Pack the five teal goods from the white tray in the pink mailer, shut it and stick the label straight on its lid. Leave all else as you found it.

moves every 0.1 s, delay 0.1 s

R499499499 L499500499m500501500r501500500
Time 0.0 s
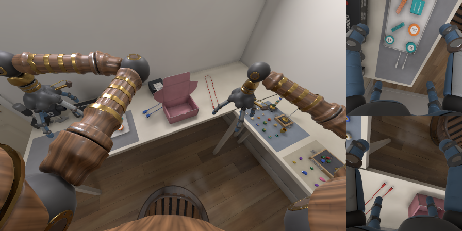C553 R590649366500600500400500507195t500390679i609500679m500609679r391500679e658594289 L362629347500600500600500492195t500610679i610500679m500390679r390500679e464570357

R501498502500502500500t500506500i494500500m500494500r506500500 L499500499500507500500t500494500i494500500m500506500r506500500
R502496506500506500500t500512500i489500500m500489500r511500500e500489506 L499500499500519500500t500488500i488500500m500512500r512500500
R504494510500510500500t500511500i489500500m500489500r511500500e501480508 L499500499500532500500t500489500i488500500m500512500r512500500
R506492514500512500500t500508500i489500500m500489500r511500500e499482510 L499500499500541500500t500491500i489500500m500511500r511500500
R507491516500514500500t500506500i489500500m500489500r511500500e497490510 L499500498500546500500t500494500i489500500m500511500r511500500
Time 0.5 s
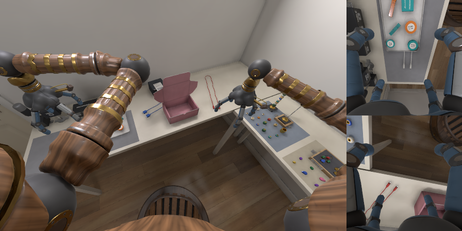C553 R592648371500600500402500521174t500403679i596500679m500596679r404500679e658588291 L362629347500600500587500450172t500597679i596500679m500404679r404500679e464570357

R508491517501515500500t500505500i489500500m500489500r511500500e495494511 L500499498500547500500t500495500i489500500m500511500r511500500
R508491517501515500500t500506500i489500500m500489500r511500500 L500499499500547500500t500494500i489500500m500511500r511500500
R508491518500515500500t500507500i489500500m500489500r511500500 L499500499500547500500t500493500i489500500m500511500r511500500e501498500
R507491518500516499500t500508500i489500500m500489500r511500500 L499500499500547500500t500492500i489500500m500511500r511500500
R507491517501515499500t500508500i489500500m500489500r511500500 L499500499499547500500t500492500i489500500m500511500r512500500
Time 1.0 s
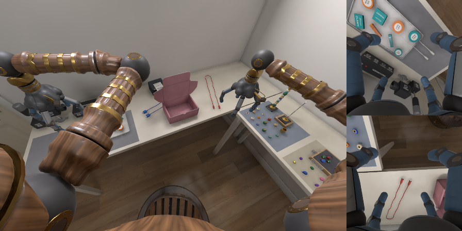C553 R596642381500600499413500549146t500414679i579500679m500579679r421500679e655585296 L362628347500600500513500401145t500586679i579500679m500421679r421500679e464569357

R507491516501514500500t500508500i489500500m500489500r511500500 L499500499499547500500t500491500i488500500m500512500r512500500e500500499
R507491515501514500500t500509500i489500500m500489500r511500500 L499500499500547499500t500491500i488500500m500512500r512500500
R506493513501511499500t500509500i488500500m500488500r512500500 L499500498500541500500t500491500i488500500m500512500r512500500
R504496509500508499500t500509500i488500500m500488500r512500500 L499501498500534500500t500491500i488500500m500512500r512500500e502501500
R502496505500505500500t500510500i488500500m500488500r512500500 L499499500500522500500t500490500i488500500m500512500r512500500
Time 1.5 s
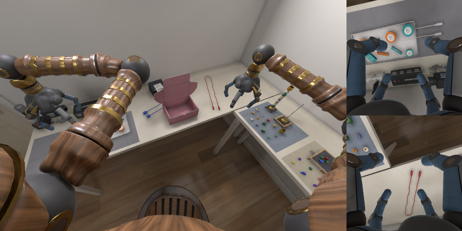C553 R600641389500600500425500566118t500426679i564500679m500564679r436500679e653585300 L362631346500600500442500419117t500573679i563500679m500437679r437500679e464571357

Rt500511500i487500500m500487500r513500500 Lt500488500i487500500m500512500r512500500
Rt500512500i487500500m500487500r513500500 L500498499500501500500t500488500i487500500m500513500r513500500
Rt500513500i487500500m500487500r513500500 L500500498t500488500i487500500m500513500r513500500
R499499499t500513500i487500500m500487500r513500500 Lt500487500i494500500m500507500r506500500
Rt500513499i487500499m500487499r513500499 Lt500487500i494500500m500506500r506500500
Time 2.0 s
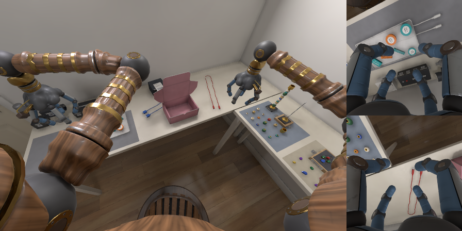C553 R600639390500600500427500569077t500447679i543500679m500543679r457500679e653583301 L362629346500600500431500427077t500553679i543500679m500457679r457500679e464569357

Rt500513499i486500499m500486499r514500499 L498500499t500487500
R499498499t500513500i489500500m500489500r511500500 L498500498t500497499i492500498m500508498r508500498
Rt500512500i495500500m500495500r505500500 Lt500490496i482500494m500517494r517500494
Rt500512500i496500500m500496500r504500500 Lt500497499i497500499m500503499r503500499
Rt500502499i494500498m500494498r506500498 Lt500492498i494500498m500506498r506500498
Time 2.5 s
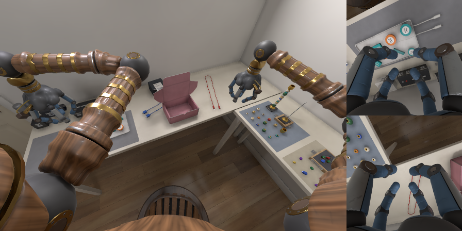C553 R600639390500600500427500569046t500465679i530500679m500530679r470500679e653583301 L362629346500600500431500427051t500539677i531500676m500469676r469500676e464569357

Rt500508495i483500492m500483492r517500492 Lt500502502i510500503m500491503r491500503
Rt500504500i500500501m500500501r500500501
Rt500506499i495500498m500495498r505500498 L499500499t500503502
Rt500509496i489500494m500489494r511500494 Li503500501
Rt500499502i505500502m500505502r495500502e498496502 Le502499500
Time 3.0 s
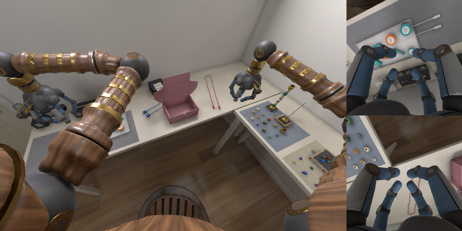C553 R600639390500600500427500569023t500476676i518500675m500518675r482500675e653583301 L362629346500600500431500427059t500540679i539500679m500461679r461500679e464569357

R499500498t500497503
Re498495502 Le502496499
Re497494502 L499501499e502496499
R499498499e497493502 Le502495499
Ri501500500m500501500r499500500e497494502 Le502496499
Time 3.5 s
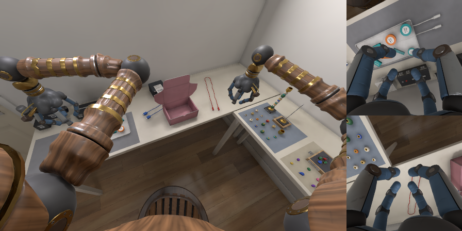C553 R600645390500600500427500569035t500473679i527500679m500527679r473500679e653586300 L362635346500600500431500427059t500540679i540500679m500461679r461500679e464573357

Re497494502 Le502495499
Re497492501 Le502493499
Re496492501 Le502493498
Re496491501 Le502492498
R499500499e496491501 Le502492498
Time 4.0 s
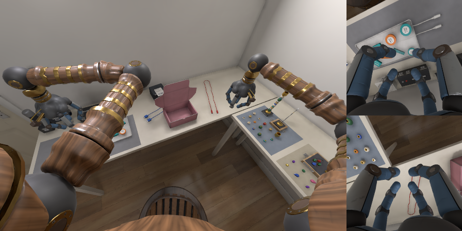C553 R600655390500600500427500569035t500472679i527500679m500527679r473500679e652592299 L362645346500600499431500427059t500540679i540500679m500461679r461500679e464578356

Re496490501 Le502492498
Re496489501 Le502491498
Re496490501 Le502491498
Re495491501 Le502492498
Re495490501 Le502492497
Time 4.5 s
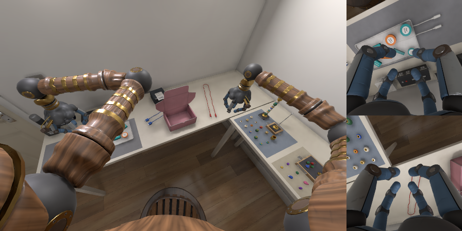C553 R600666390500600500427500569035t500472679i527500679m500527679r473500679e651597298 L362656346500600499431500427059t500540679i540500679m500461679r461500679e464584356

Re495489502 Le502491497
R499499499e495490502 Le501491497
Re495490502 Le501491497
Re495490502 Le501491497
Re495490502 Le501490497
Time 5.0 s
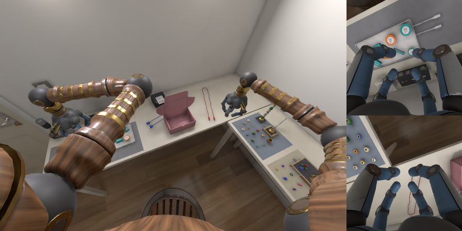C553 R600678390500600500427500569035t500472679i527500679m500527679r473500679e650603297 L362667346500600499431500427059t500540679i540500679m500461679r461500679e464591354

Re495490502 Le501490497
Re495490502 Le501492497
R499498499e495492502 Le501494497
Re495494502 L499499499e501494498
Re496494503 Le501494498
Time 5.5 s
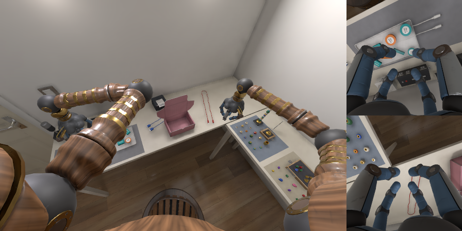C553 R600688390500600500427500569035t500472679i527500679m500527679r473500679e648607297 L362678346500600499431500427059t500540679i540500679m500461679r461500679e464596353

hold
Re497496503 Le501497499
hold
Re497497503 L499498499e501497499
hold
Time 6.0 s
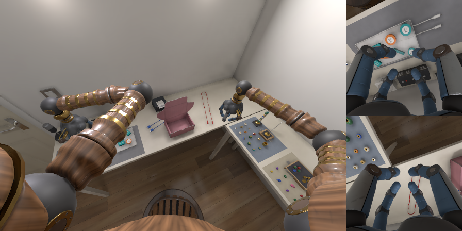C553 R600691390500600500427500569035t500472679i527500679m500527679r473500679e647608297 L362681346500600499431500427059t500540679i540500679m500461679r461500679e464597353

hold
hold
hold
B500499501
B499493507
B498482517
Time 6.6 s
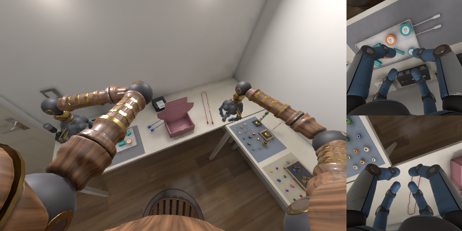C553 R600691390500600500427500569035t500472679i527500679m500527679r473500679e648609297 L362681346500600499431500427059t500540679i540500679m500461679r461500679e464597352

B497470528
B496460537
B495453544
B495448549
R500499499 B495445552
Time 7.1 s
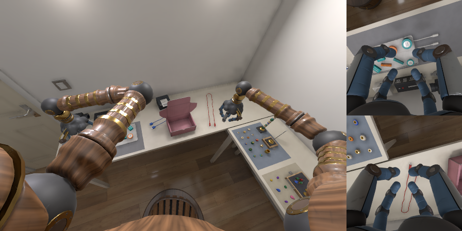C553 R601691390500600500427500569035t500472679i527500679m500527679r473500679e648609296 L362681346500600499431500427059t500540679i540500679m500461679r461500679e465597352

B495445553
B495448550
B496454545
B496462537
B497471528
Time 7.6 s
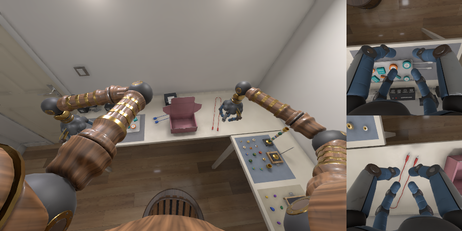C553 R600692390500600500427500569035t500472679i527500679m500527679r473500679e647609299 L361681346500600500431500427059t500540679i540500679m500461679r461500679e463597352

B498482517
hold
hold
hold
hold
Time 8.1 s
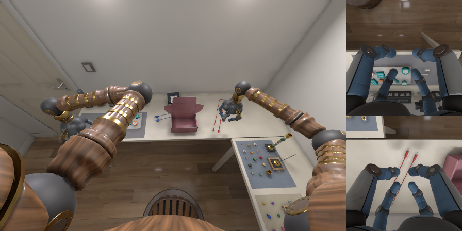C553 R599691390500600500427500569035t500472679i527500679m500527679r473500679e646609297 L361681346500600500431500427059t500540679i540500679m500461679r461500679e462597353

hold
hold
hold
hold
hold
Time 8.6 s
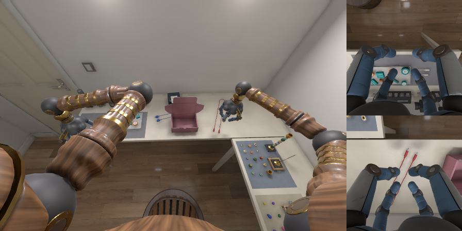C553 R600691390500600500427500569035t500472679i527500679m500527679r473500679e647609297 L362681346500600500431500427059t500540679i540500679m500461679r461500679e464597353

hold
hold
hold
L498499500
L497498501500500501500
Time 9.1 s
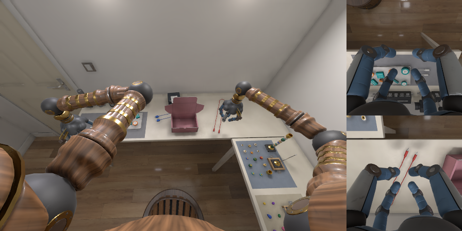C553 R600691390500600500427500569035t500472679i527500679m500527679r473500679e647609297 L362681346500600499431500427059t500540679i540500679m500461679r461500679e464597352

L495497501500500502500
L493496502500501502500e502509497
L492495503500501503500e501509497
L491495504500501503500e502508497
L490494505500501503500e501509497
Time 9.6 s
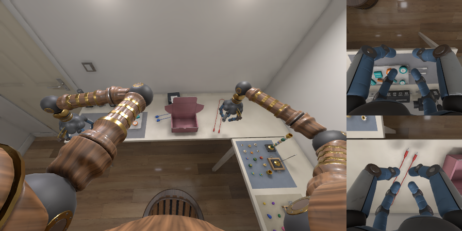C553 R600691390500600500427500569035t500472679i527500679m500527679r473500679e647608297 L359679348496600499431497428059t500540679i540500679m500461679r461500679e464600351

L489493506500501504500e501511496
L489493507501501505500e502512495
L489492509501502505500e502513495
L489490510500502505500e503515494
L488489511500502506500e502515494
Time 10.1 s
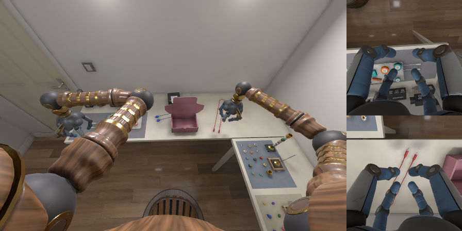C553 R600691390500600500427500569035t500472679i527500679m500527679r473500679e647609297 L352675353488599499429491430059t500540679i540500679m500461679r461500679e464607349

L488489513500503506500e501515493
L489489514500503507500e501517492
L490488516500503507500e502518491
L492488517500504507500e501519491
L493488519500505507500e501520490
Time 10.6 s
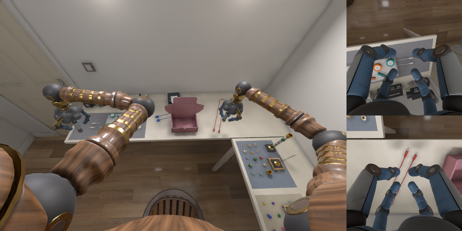C553 R600691390500600500427500569035t500472679i527500679m500527679r473500679e647609297 L347669360477597499428482433059t500540679i540500679m500461679r461500679e465614346

L495488521501505507500e501521489
L498488523500505508500e501520488
L501489524500506508500e501521486
L504490525500506507500e500523485
L507491526500506507500e499523485
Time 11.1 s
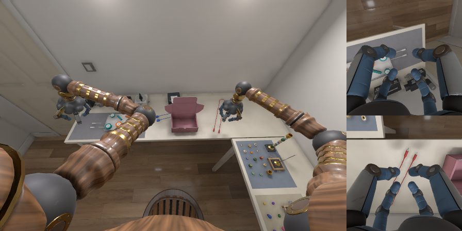C553 R600692390500600500427500569035t500472679i527500679m500527679r473500679e647609297 L345662374462593502424470442059t500540679i540500679m500461679r461500679e465628338

L509492528500507508500e499523484
L511492528500506508500e497522484
L511492526502502507500e493521485
L509490524504497506500e489518488
L505489519506493505500e485514492
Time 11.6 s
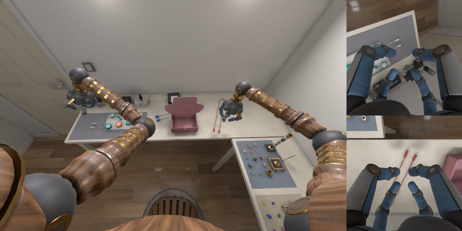C553 R600691390500600500427500569035t500472679i527500679m500527679r473500679e647609297 L350658389451587505425460448059t500540679i540500679m500461679r461500679e464637331

L502489515507490505500e483511494
L500489513508488504500e482509495
L501491512509487504500e482508496
L503493511509487504500e483508495
L504496510508488504500e483509494
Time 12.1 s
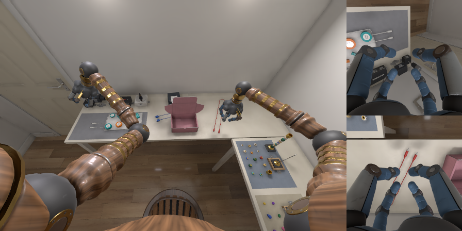C553 R600691390500600500427500569035t500472679i527500679m500527679r473500679e647609297 L352652398442581504441461429059t500540679i540500679m500461679r461500679e455644327

L505499508508488504500e483509493
L507503507508487504500e484509492
L509505506509487505500e485509492
L509508505509488505500e486509491
L510512504508488504500e485509491
